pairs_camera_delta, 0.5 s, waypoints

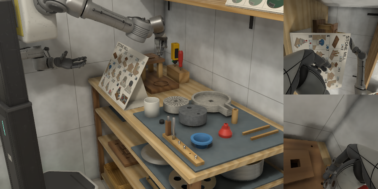R 112 -256 2053, 3 93 37, 31 -36 88, 1, tips 17 41 135, 26 57 136, 7 60 136, -11 45 66. L -374 -220 1872, 68 -29 -67, -73 -29 -62, 104, tips 9 10 133, 25 -112 135, 6 -113 135, -11 -113 131. Base. Camera 1520, -3 -93 -37

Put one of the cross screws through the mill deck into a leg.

R: position x=-1 y=+6 z=-1 grip=-1 thumb thumb_x=+1 thumb_y=+6 thumb_z=-2 index index_x=-1 index_y=-3 index_z=-1 middle middle_x=+0 middle_y=-3 middle_z=-1 ring ring_x=+0 ring_y=+0 ring_z=+0 | L: position x=+0 y=+0 z=+0 thumb thumb_x=+0 thumb_y=+0 thumb_z=+0 index index_x=+0 index_y=+0 index_z=+0 middle middle_x=+0 middle_y=+0 middle_z=+0 | base forward=+0 left=+0 turn_left=+0.0
